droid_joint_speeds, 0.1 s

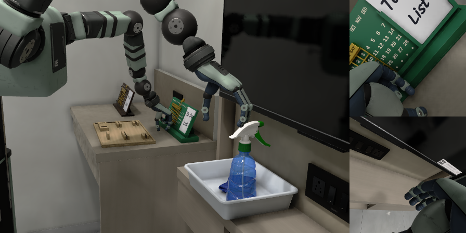R joints 150 2 -15 110 -1 -4 9, 536 -323 300, -1 1 -100, 93 -36 -1, 61, tips 13 3 105, 17 76 105, 3 76 105, -11 76 102. L joints 102 40 -29 83 -33 16 -18, 414 546 21, -5 -2 -100, -94 -33 6, 13, tips 12 -19 104, 13 -53 103, 5 -37 62, -8 -34 55. Torso joints 781. Base. Camera 414 -1110 507, 3 97 -25, 100 -2 2

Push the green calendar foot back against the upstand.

[0.01, 0.00, 0.00, 0.01, 0.00, 0.00, 0.00, 0.24, 0.000, 0.000, 0.000, 0.000, 0.000, 0.000, 0.000, 0.000, 0.000, 0.000, 0.000, 0.000, -0.10, -0.04, 0.14, -0.34, 0.13, -0.21, 0.19, 0.78, 0.000, 0.000, 0.000, 0.005, -0.029, 0.003, 0.000, 0.000, 0.000, 0.000, 0.000, 0.000, 0.000, 0.000, 0.000, 0.00]
